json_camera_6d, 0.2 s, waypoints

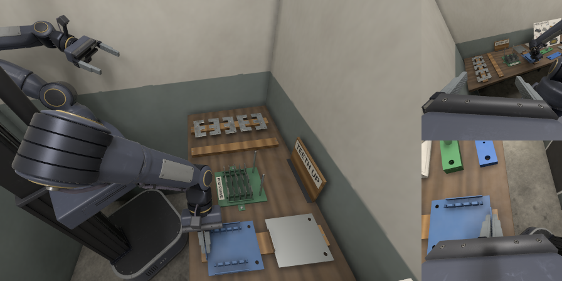R -15 315 568, 11 97 20, -99 11 -1, 3. L -388 -296 724, 91 39 10, -27 78 -56, 110. Base. Camera 1508, -8 -71 -70
{"right": {"position": [-0.015, 0.315, 0.568], "rotation": [0.035, 0.202, -0.979, -0.994, 0.113, -0.012], "gripper": 0.003}, "left": {"position": [-0.388, -0.296, 0.724], "rotation": [0.299, -0.484, -0.823, -0.273, 0.783, -0.560], "gripper": 0.110}, "base": [0.000, 0.000, 0.000]}

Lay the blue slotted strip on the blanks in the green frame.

{"right": {"position": [-0.013, 0.289, 0.557], "rotation": [0.029, 0.200, -0.979, -0.993, 0.121, -0.005], "gripper": 0.000}, "left": {"position": [-0.389, -0.296, 0.724], "rotation": [0.298, -0.485, -0.822, -0.272, 0.782, -0.560], "gripper": 0.110}, "base": [0.000, 0.000, 0.000]}
